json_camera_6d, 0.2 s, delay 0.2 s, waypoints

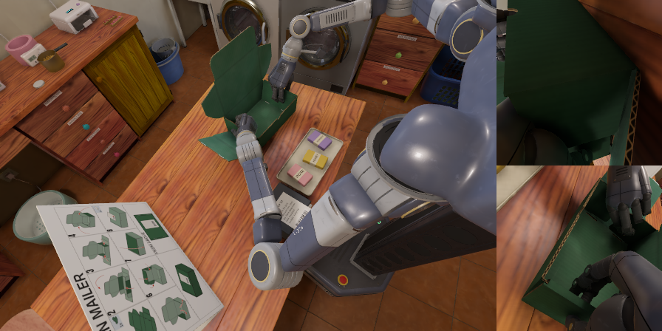R 138 -269 915, 15 43 89, -64 73 -24, 15, tips 15 36 122, 25 66 126, 6 66 124, -10 42 57, -22 41 52. L -46 -135 877, -62 -15 77, -60 73 -33, 0, tips 14 -37 124, 23 -49 125, 6 -50 125, -10 -43 56, -22 -42 51. Base. Camera 1550, -10 -49 -87
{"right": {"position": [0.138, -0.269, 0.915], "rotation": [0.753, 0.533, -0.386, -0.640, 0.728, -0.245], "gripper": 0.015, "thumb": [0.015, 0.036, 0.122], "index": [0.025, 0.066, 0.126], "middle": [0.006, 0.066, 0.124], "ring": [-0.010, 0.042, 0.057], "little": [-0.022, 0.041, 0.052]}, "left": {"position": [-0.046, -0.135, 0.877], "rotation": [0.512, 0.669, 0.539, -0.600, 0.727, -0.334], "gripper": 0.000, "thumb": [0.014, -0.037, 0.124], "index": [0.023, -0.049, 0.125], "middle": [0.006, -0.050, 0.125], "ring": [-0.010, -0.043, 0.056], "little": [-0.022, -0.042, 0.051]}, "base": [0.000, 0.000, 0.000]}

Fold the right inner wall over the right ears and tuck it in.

{"right": {"position": [0.138, -0.268, 0.916], "rotation": [0.755, 0.530, -0.387, -0.638, 0.730, -0.245], "gripper": 0.001, "thumb": [0.020, 0.063, 0.110], "index": [0.021, 0.045, 0.118], "middle": [0.006, 0.053, 0.118], "ring": [-0.010, 0.043, 0.056], "little": [-0.022, 0.042, 0.052]}, "left": {"position": [-0.045, -0.127, 0.889], "rotation": [0.464, 0.665, 0.585, -0.606, 0.720, -0.337], "gripper": 0.000, "thumb": [0.018, -0.060, 0.114], "index": [0.021, -0.039, 0.120], "middle": [0.005, -0.038, 0.118], "ring": [-0.010, -0.043, 0.056], "little": [-0.021, -0.042, 0.051]}, "base": [0.001, 0.000, 0.000]}
